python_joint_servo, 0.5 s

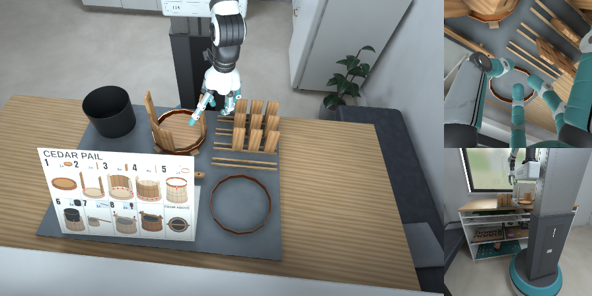R joints -16 32 100 -5 48 -47, 593 133 1091, 2 -7 -100, 40 91 -5, 28, tips 0 -22 146, 113 -37 129, 13 18 147, -13 18 146, -113 -36 130. Torso joints 841. Base. Camera 1164 150 1704, -56 -1 -83, -3 100 2
arm.servo_j([-0.273, 0.565, 1.742, -0.090, 0.838, -0.823])
arm.gripper.move(0.028)
arm.move_thumb(0.000, -0.022, 0.146)
arm.move_index(0.113, -0.037, 0.129)
arm.move_middle(0.013, 0.018, 0.147)
arm.move_ring(-0.013, 0.018, 0.146)
arm.move_little(-0.113, -0.036, 0.130)
torso.move(0.841)
base.move(0.000, 0.000, 0.000)

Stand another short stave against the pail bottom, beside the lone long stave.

arm.servo_j([-0.397, 0.704, 1.657, -0.143, 0.826, 0.203])
arm.move_thumb(0.000, -0.023, 0.146)
arm.move_index(0.112, -0.036, 0.129)
arm.move_ring(-0.013, 0.019, 0.147)
arm.move_little(-0.112, -0.036, 0.130)
